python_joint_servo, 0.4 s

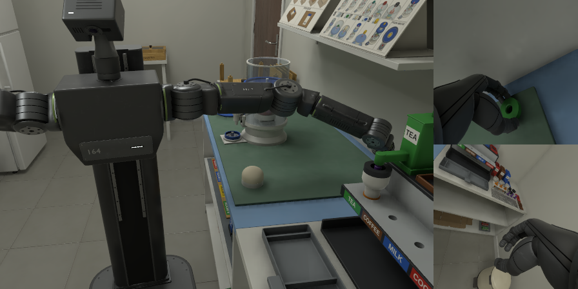R joints 135 63 -117 99 121 -65 -17, 503 -259 291, 0 0 -100, 66 75 0, 19, tips 13 24 104, 20 55 105, 6 56 105, -8 34 55, -18 33 50. L joints 93 94 -117 46 71 -54 70, 223 851 26, 0 0 -100, 23 -97 0, 33, tips 13 -17 104, 20 -62 105, 5 -63 105, -8 -33 52, -17 -33 47. Torso joints 637. Base. Camera 1001 79 603, -88 21 -43, 23 97 -1
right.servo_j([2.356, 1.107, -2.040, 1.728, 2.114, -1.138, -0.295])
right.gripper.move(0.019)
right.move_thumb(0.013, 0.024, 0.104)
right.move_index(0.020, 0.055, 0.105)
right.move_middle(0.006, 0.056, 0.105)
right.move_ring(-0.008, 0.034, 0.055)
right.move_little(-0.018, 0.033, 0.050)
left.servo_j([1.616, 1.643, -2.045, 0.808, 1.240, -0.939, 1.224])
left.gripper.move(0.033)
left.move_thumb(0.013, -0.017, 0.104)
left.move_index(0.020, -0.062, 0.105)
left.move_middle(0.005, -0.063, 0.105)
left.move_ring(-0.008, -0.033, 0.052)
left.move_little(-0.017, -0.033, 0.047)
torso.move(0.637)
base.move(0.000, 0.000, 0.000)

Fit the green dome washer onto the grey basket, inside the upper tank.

right.servo_j([2.356, 1.107, -2.041, 1.729, 2.113, -1.138, -0.296])
right.move_little(-0.018, 0.033, 0.049)
left.servo_j([1.750, 1.885, -1.802, 1.295, 0.948, -1.193, 1.170])
left.gripper.move(0.019)
left.move_thumb(0.013, -0.031, 0.101)
left.move_index(0.019, -0.055, 0.103)
left.move_middle(0.005, -0.054, 0.103)
left.move_ring(-0.008, -0.033, 0.050)
left.move_little(-0.017, -0.033, 0.045)
